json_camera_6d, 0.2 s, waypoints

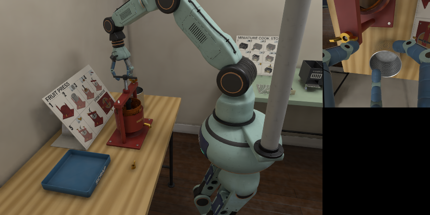R -183 -161 1153, 15 90 41, -72 -18 67, 61, tips 0 -39 147, 33 19 147, -33 19 147. Base. Camera 1506, -2 -86 -51
{"arm": {"position": [-0.183, -0.161, 1.153], "rotation": [-0.675, 0.397, -0.622, -0.722, -0.179, 0.669], "gripper": 0.061, "thumb": [0.000, -0.039, 0.147], "index": [0.033, 0.019, 0.147], "middle": [-0.033, 0.019, 0.147]}, "base": [0.000, 0.000, 0.000]}

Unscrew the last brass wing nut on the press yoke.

{"arm": {"position": [-0.187, -0.151, 1.135], "rotation": [-0.668, 0.394, -0.631, -0.729, -0.177, 0.661], "gripper": 0.060, "thumb": [0.000, -0.036, 0.146], "index": [0.033, 0.019, 0.147], "middle": [-0.033, 0.019, 0.147]}, "base": [0.000, 0.000, 0.000]}
